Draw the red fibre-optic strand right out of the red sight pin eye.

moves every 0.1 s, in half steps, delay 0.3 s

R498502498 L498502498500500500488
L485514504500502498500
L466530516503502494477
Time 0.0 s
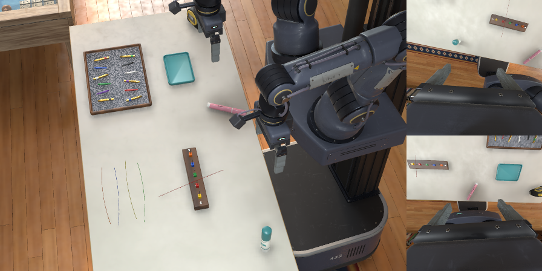C552 R499826580500600500470500595110e539756644 L535821486500600500470500595110e606758514

L444546527503504490500
L433556534503504490483
L431562536501504492500
L431564536501504492489
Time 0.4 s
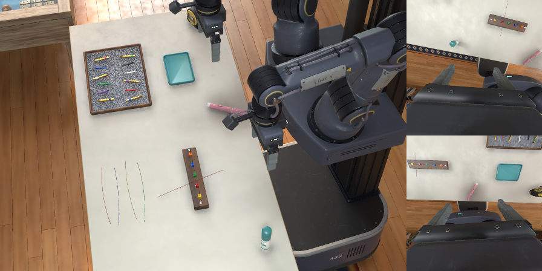C552 R499826580500600500470500595110e539756644 L530825489503600501471500596087e603758512

L431566534503504492500
L433568534503504492488
L438570533503506492500
L440574531503506492489
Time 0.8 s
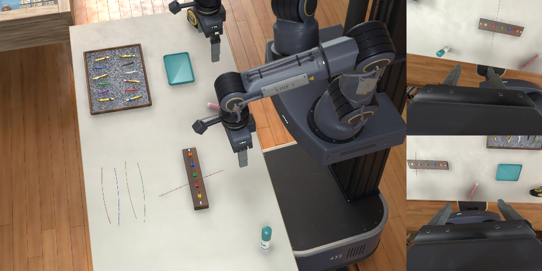C552 R499826580500600500470500595110e539756644 L516838497510599502474501597064e586759507

L444580529503504492500
L450584526503504492500
L464582518503504492500
L479570509503504492500
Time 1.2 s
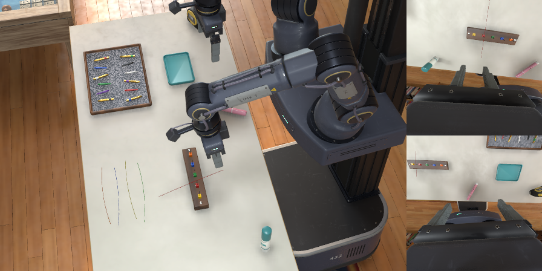C552 R499826580500600500470500595110e539756644 L503853504516599503478501597040e567765505

L490548503501502494500
L496522500
hold
hold
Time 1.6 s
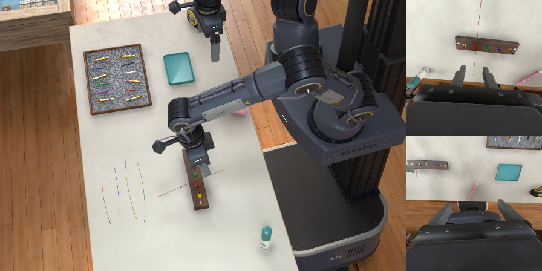C552 R499826580500600500470500595110e539756644 L496869508523597505480500598040e551773504

hold
hold
L498504496
L497506494
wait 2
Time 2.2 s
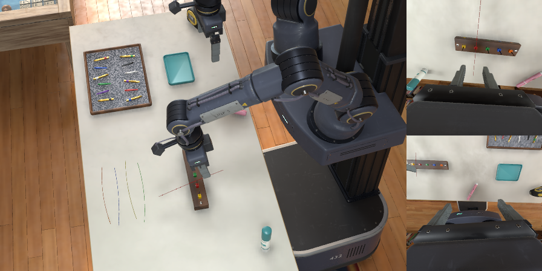C552 R499826580500600500470500595110e539756644 L496870508523597504480500598040e549774504

L498502498
hold
L500506498502502498478
L504518500503502494500
L510532501503500488500
L514542502502500486500
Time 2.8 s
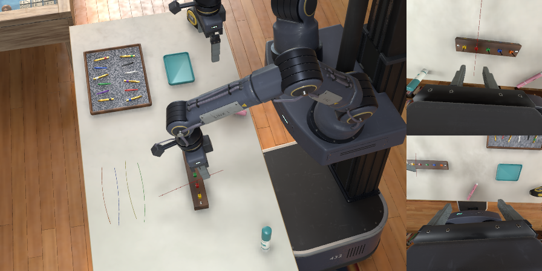C552 R499826580500600500470500595110e539756644 L496870508523597504480500598040e549774504

L516542502502500486500
L514534502503500488500
L508522499
L502512498
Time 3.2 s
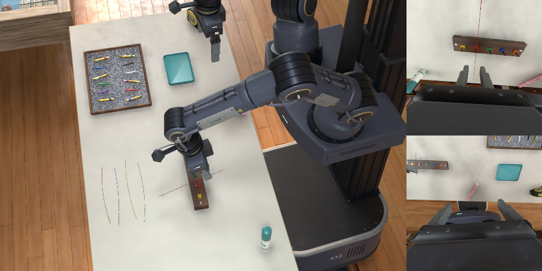C552 R499826580500600500470500595110e539756644 L498875508530595506481500598019e545778503

L500506498500500498500
L498504498500500498482
hold
hold
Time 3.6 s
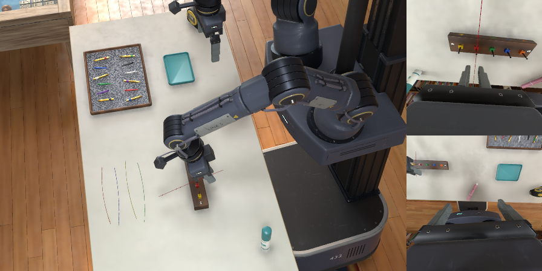C552 R499826580500600500470500595110e539756644 L500880509535594507481500598018e543780502

hold
hold
hold
hold
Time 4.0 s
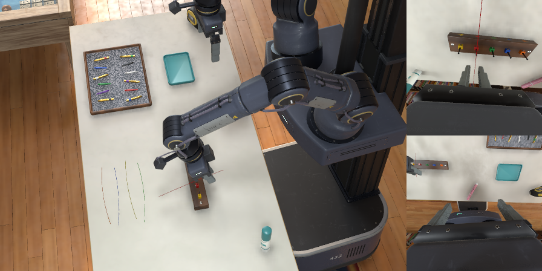C552 R499826580500600500470500595110e539756644 L500880509535593507481500598014e542781502

hold
L510496499
L522492503
L538486505
L548480506
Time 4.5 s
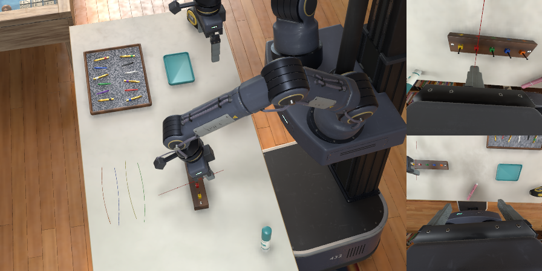C552 R499826580500600500470500595110e539756644 L500880509535593507481500598000e542781502

L555476509
L559474509
L561474509
L563474510
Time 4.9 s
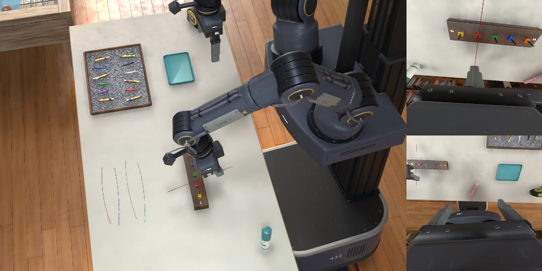C552 R499826580500600500470500595110e539756644 L508877510535593507481500598000e548775503

L563474510
L560474507
L556476507
L546482506
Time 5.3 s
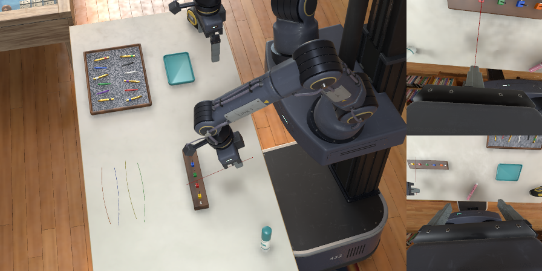C552 R499826580500600500470500595110e539756644 L521871513535593507481500598000e561768504

L526492503
hold
L498502498
hold
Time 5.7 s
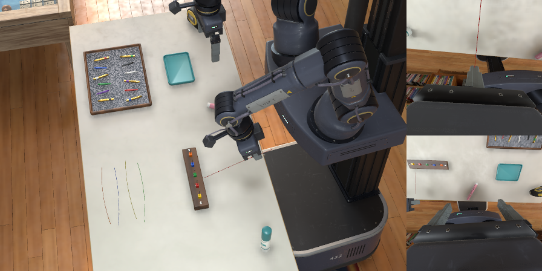C552 R499826580500600500470500595110e539756644 L533866515535593507481500598000e572762505

L498502496500504500500
L495510491502514504500
L491522489503526510500
L490534485505534513500
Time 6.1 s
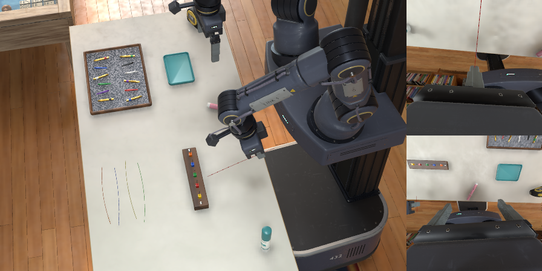C552 R499826580500600500470500595110e539756644 L534865516535593507481500598000e573762506

L490540483505536513500
L488542482505534513500
L488542484503534512500
L488544484503536512500
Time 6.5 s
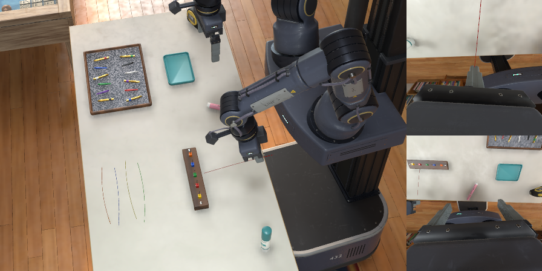C552 R499826580500600500470500595110e539756644 L533868514531595504494498600000e573763505

L492544487505534513500
L491544489505534513500
L491546491503534512500
L493544493503534512500
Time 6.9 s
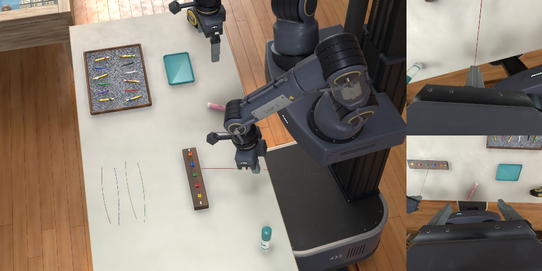C552 R499826580500600500470500595110e539756644 L531878511522598499524496597000e570764503

L495542493505534513500
L495536495505534513500
L494528497503532510500
L494518497503524508500
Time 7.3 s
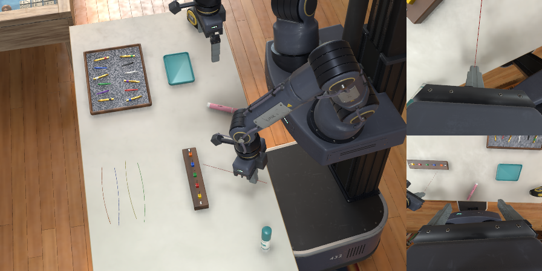C552 R499826580500600500470500595110e539756644 L529887509513599497548497588000e567767500

L496514498501516506500
L498508498502508504500
hold
L498502496500500500500
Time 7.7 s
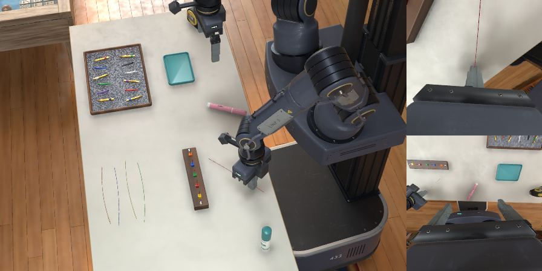C552 R499826580500600500470500595110e539756644 L529893509504600498567499574000e566769498

hold
L498502498500500500522
hold
hold
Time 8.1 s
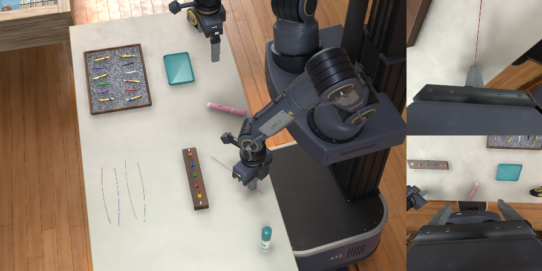C552 R499826580500600500470500595110e539756644 L528894509502600498570500572000e566769497

hold
hold
hold
L498498498500500498538
L498474498
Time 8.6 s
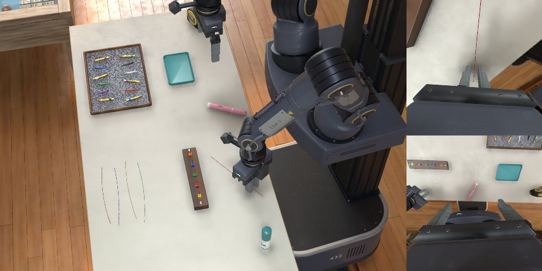C552 R499826580500600500470500595110e539756644 L528894509502600498570500572022e566769498

L498444496500500500540
L500416496500500500540
L498402498500500500540
L498398498502500500531
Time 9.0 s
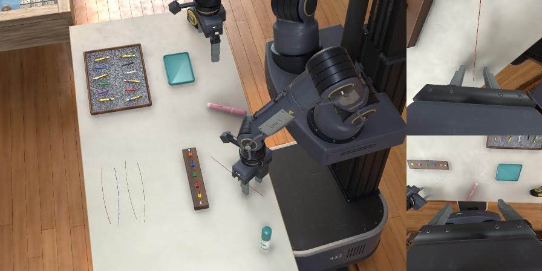C552 R499826580500600500470500595110e539756644 L528891509503600498570500572050e568768498

L498410498
L498446498
L498484498
hold
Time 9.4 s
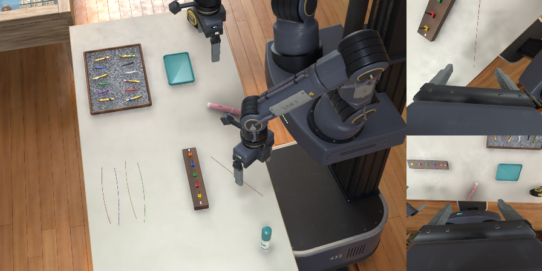C552 R499826580500600500470500595110e539756644 L528874509502600497570501572101e585761504

hold
hold
L498502498
hold
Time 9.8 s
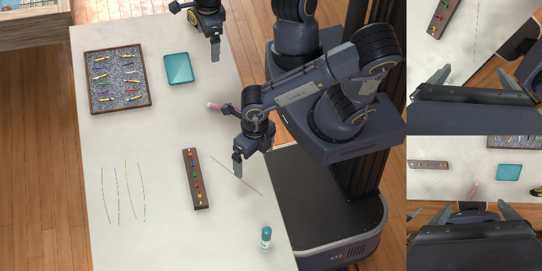C552 R499826580500600500470500595110e539756644 L528864509502600498570500572110e589759506

hold
hold
hold
hold
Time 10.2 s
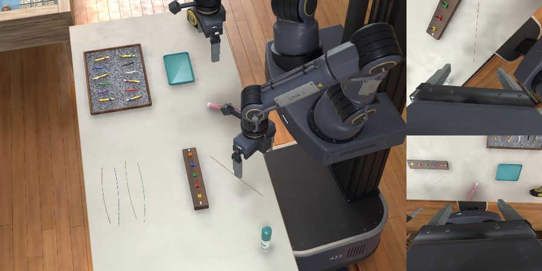C552 R499826580500600500470500595110e539756644 L528863509502600498570500572110e589759506

hold
hold
hold
hold
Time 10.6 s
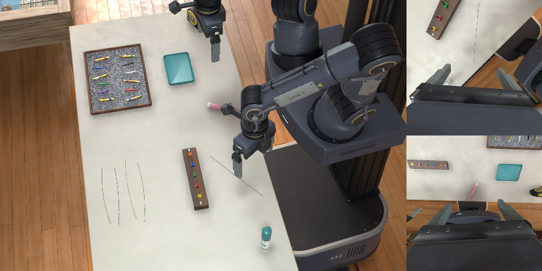C552 R499826580500600500470500595110e539756644 L528863509502600498570500572110e589759506

done
